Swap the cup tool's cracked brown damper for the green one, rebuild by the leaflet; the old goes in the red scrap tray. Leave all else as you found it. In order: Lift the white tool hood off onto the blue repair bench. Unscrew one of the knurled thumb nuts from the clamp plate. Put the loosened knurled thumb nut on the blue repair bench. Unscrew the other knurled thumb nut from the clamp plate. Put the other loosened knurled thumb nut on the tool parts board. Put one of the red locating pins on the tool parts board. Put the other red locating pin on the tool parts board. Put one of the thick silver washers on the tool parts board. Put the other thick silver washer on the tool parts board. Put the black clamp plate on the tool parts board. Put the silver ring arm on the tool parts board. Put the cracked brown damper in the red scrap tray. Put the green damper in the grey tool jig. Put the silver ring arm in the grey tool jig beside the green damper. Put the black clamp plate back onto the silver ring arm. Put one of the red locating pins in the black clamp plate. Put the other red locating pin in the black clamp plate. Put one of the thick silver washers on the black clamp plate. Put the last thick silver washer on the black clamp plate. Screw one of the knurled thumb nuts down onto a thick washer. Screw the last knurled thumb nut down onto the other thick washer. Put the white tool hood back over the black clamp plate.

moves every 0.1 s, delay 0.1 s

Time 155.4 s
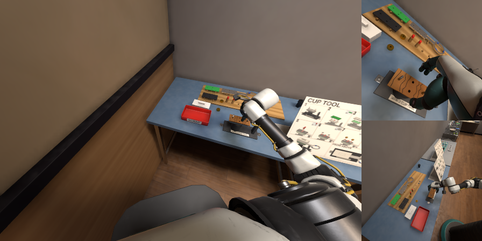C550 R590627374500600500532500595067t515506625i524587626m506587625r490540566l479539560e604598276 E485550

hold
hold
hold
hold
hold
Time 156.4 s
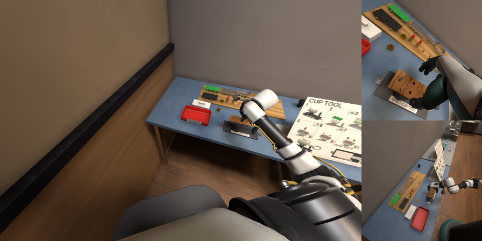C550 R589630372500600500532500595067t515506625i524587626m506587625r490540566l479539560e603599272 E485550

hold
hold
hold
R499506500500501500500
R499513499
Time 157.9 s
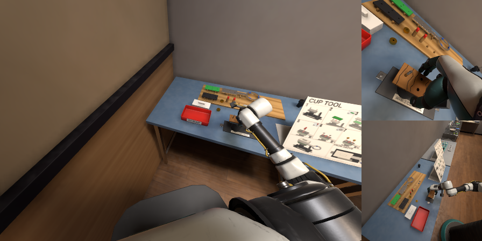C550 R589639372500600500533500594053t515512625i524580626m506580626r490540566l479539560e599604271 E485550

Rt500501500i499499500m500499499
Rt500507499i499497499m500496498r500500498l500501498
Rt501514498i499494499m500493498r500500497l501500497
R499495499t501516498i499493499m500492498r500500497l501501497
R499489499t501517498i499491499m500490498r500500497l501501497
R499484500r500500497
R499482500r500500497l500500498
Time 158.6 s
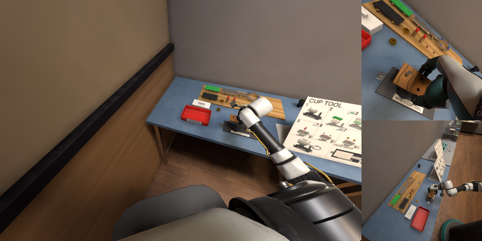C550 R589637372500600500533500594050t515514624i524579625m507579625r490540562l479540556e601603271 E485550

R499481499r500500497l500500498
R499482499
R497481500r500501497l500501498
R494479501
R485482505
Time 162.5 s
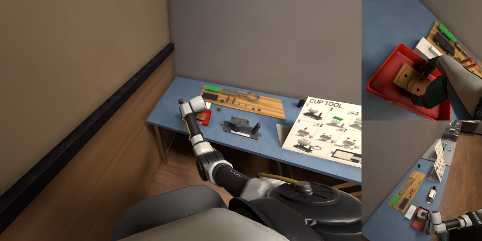C550 R528657397500600499532500595050t515513625i524578625m506578625r490543556l478542551e529616294 E485550

hold
hold
R499501499500501500500t500512498i499494499m500494499
Rt500504500i500498500m500498500
Rt500499500i500501500m500501500
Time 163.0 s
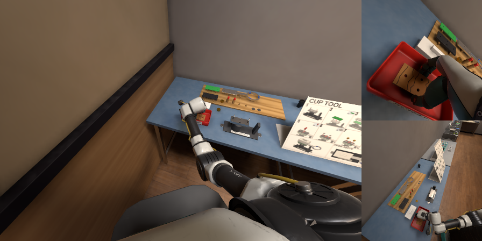C550 R528658397501600500532500595051t515512624i524578625m506578625r490543556l478542551e529616295 E485550

R500499498t501497500i500504500m500504500
R500489498t500496500i500505500m500506500
R500476499t500494500i500509500m500510500r500500503l501498503
R503464501t500496500i500506500m500507500r500499504l500499503
R510462501m500503500r500498507l500498505
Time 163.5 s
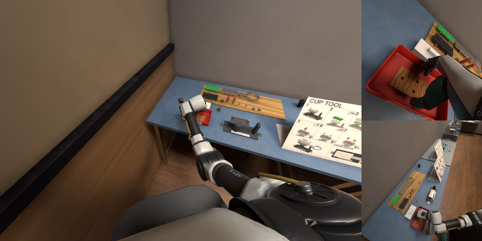C550 R528650397501600500532500595067t515506624i524587625m506588625r490542558l478541553e529615295 E485550

R528472504500502500500t500501500r500500504l500499503
R544484508500505500500t500501500r500500503
R556492510500506500500r500500502l501500502
R557494511500506500500r500500502
R557495510500506500500r500500502
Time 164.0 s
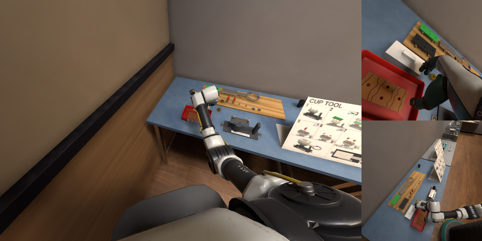C550 R550643401501600500539500592066t515506624i524587625m506588625r490541564l478539558e543612300 E485550

R557494510500506500500l500500502
R557494510500506500500r500499501
R556494511501506500500
R555494510501506500500r500499501
R553494509501505500500
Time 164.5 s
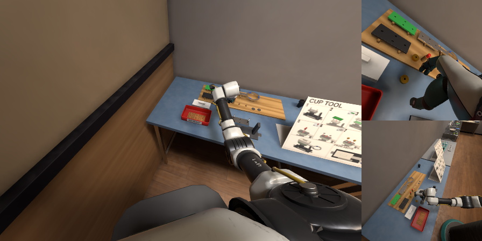C550 R578641407500600500548500588066t515506624i524587625m506588625r490540566l478539560e559605306 E485550

R543495507501504500500
R530496505500503500500
R515496502
R505496500
R500498498
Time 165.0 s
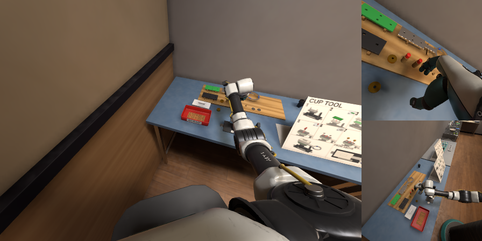C550 R592640410499600500552501586066t515506624i524587625m506588625r490540566l478539560e564598310 E485550

hold
hold
B502499501
B508494506
B517488513
B526482519
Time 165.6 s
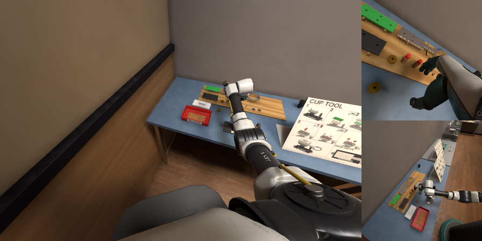C550 R593639411500600500552500586066t515506624i524587625m506588625r490540566l478539560e565598314 E485550

B533477523
B538473527
B541471529
B542471530
B541472529
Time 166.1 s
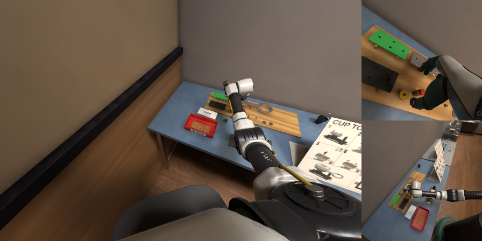C550 R592640410500600500552501586066t515506624i524587625m506588625r490540566l478539560e563598310 E485550

B537475527
B532478523
B525482518
B517488512
B508495506
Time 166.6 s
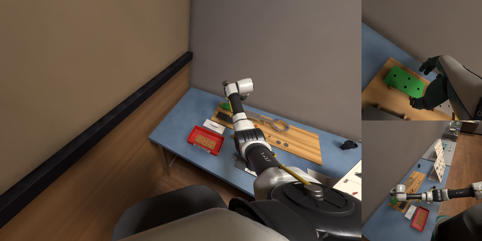C550 R592641409500600499552501586066t515506624i524587625m506588625r490540566l478539560e564599309 E485550

hold
hold
hold
hold
hold
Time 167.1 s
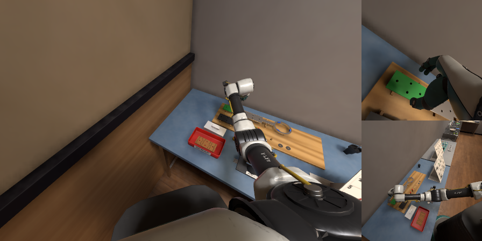C550 R592640410500600500552500586066t515506624i524587625m506588625r490540566l478539560e564599311 E485550

hold
hold
hold
hold
hold
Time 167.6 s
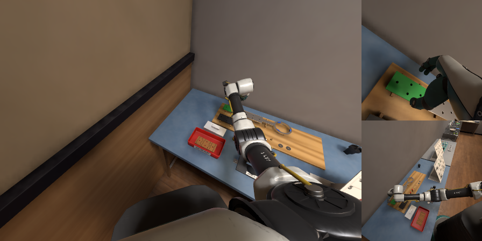C550 R592640410500600500552500586066t515506624i524587625m506588625r490540566l478539560e564599310 E485550

R499505498
R498512497
R497516496
R497513497
R498507497
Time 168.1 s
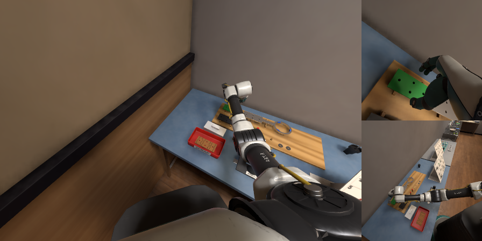C550 R592645410500600499552501586066t515506624i524587625m506588625r490540566l478539560e563600309 E485550

hold
hold
hold
hold
R500505499
R500512499
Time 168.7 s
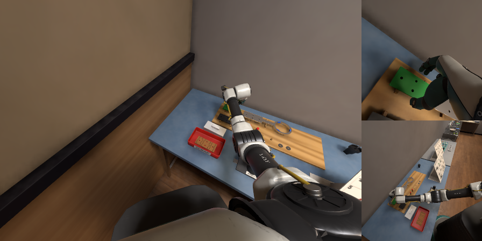C550 R592648409500600500552500586066t515506624i524587625m506588625r490540566l478539560e563600309 E485550

R499515499
R499513499
R499507499
hold
R499498498
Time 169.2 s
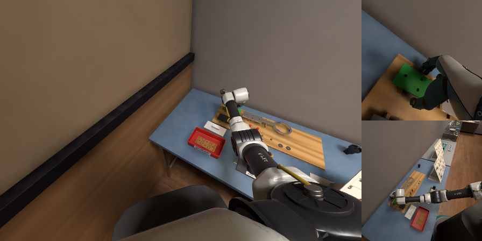C550 R592654410500600500552500586066t515506624i524587625m506588625r490540566l478539560e561600310 E485550

hold
hold
Rt500512500i500488500m500488500
hold
Rt500505500i500494500m500493500
Rt500504500i499500500m500500499r500500499l501500499
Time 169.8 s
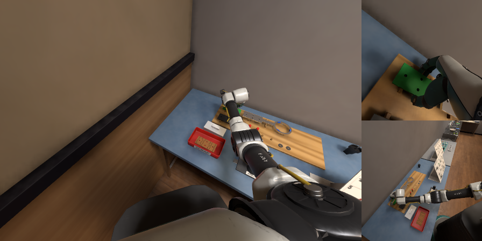C550 R592654410500600500552500586053t515512625i524580625m506580626r490540566l478539560e561600310 E485550

Rt501511499i499497500m500498499r500500497l501500497
Rt501516498i499494500m500495499
R499492497i500493499m500494499r500500497l501500497
R498481495t501516498i500490499m500490498r500500497
R495475488501498499500r500500497l500500498
R489475477501497500500r500500497l500500498
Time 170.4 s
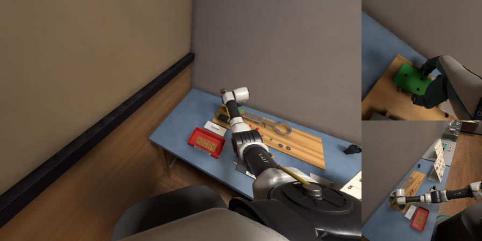C550 R591650409500600500552500586050t515515624i524580626m506580625r490540562l479540556e564602307 E485550

R485478467500496500500i499491499r500501497l500500498
R482477460499495500500
R479477455499494500500r500501498l500501498
R477477453500494500500
R477477453500495501500
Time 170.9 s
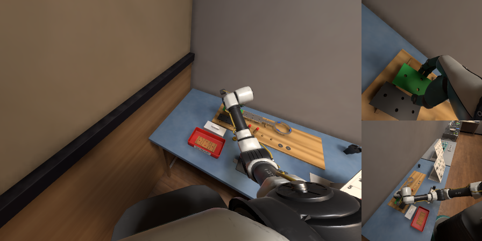C550 R583639391501600501545499590050t515514625i524579626m506579625r490541558l478540553e574613289 E485550

R477477453499495501500r500501499l500501499
R477477453499494501500
R478477453499494500500
R479478455499494500500r500501499
R483482464
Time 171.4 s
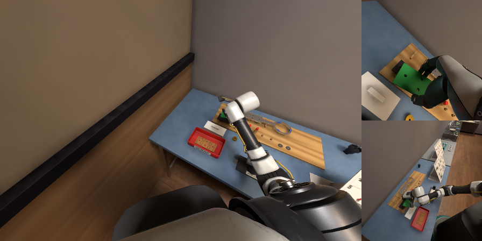C550 R572628368501600501536499593050t515514625i524579626m506579625r490542557l478541551e586614273 E485550

R487487474499497501500
R492492486
R496496495499499500500
hold
R498499501
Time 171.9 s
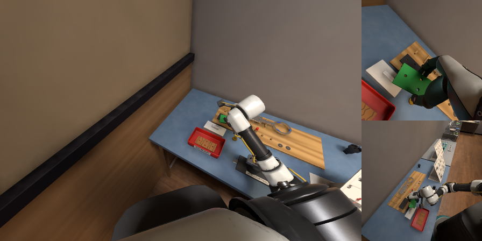C550 R568624359500600501532499595050t515514625i524579626m506579625r490542556l478541551e590613270 E485550

hold
B497500497
B486502489
B471505477
B458507466
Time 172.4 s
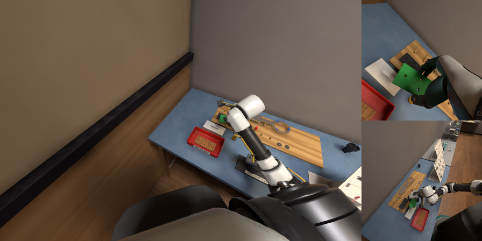C551 R568625357500600499532500595050t515514625i524579626m506579625r490542556l478541551e590613266 E485550

B450508458
B447509456
B450509459
B460507467
B474504478
